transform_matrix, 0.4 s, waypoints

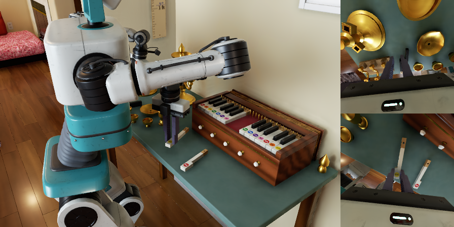R 285 -13 51, 0 0 -100, 64 -77 0, 20. L 237 425 70, -19 3 -98, 20 -98 -7, 24. Base. Camera 27 -876 658, 25 84 -48, 96 -29 -2
right matrix: 0.765 0.644 0.003 0.285 0.644 -0.765 0.000 -0.013 0.002 0.002 -1.000 0.051; gripper: 0.020
left matrix: 0.962 0.201 -0.187 0.237 0.211 -0.977 0.035 0.425 -0.176 -0.073 -0.982 0.070; gripper: 0.024
base: 0.000 0.000 0.000

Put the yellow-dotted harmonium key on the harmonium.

right matrix: 0.770 0.637 -0.007 0.330 0.638 -0.770 0.001 -0.045 -0.005 -0.005 -1.000 0.160; gripper: 0.000
left matrix: 0.962 0.201 -0.187 0.237 0.211 -0.977 0.035 0.425 -0.175 -0.073 -0.982 0.070
